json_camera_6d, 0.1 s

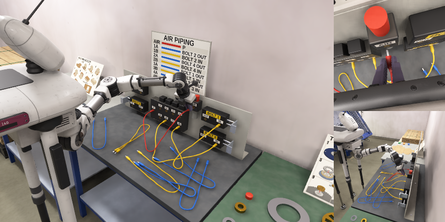R 127 -17 1372, 29 61 74, 75 33 -57, 12. Base. Camera 1705, 4 -89 -46
{"arm": {"position": [0.127, -0.017, 1.372], "rotation": [0.592, -0.719, 0.364, 0.753, 0.332, -0.569], "gripper": 0.012}, "base": [0.000, 0.000, 0.000]}

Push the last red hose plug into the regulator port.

{"arm": {"position": [0.136, -0.020, 1.380], "rotation": [0.590, -0.721, 0.362, 0.753, 0.331, -0.569], "gripper": 0.000}, "base": [0.000, 0.000, 0.000]}
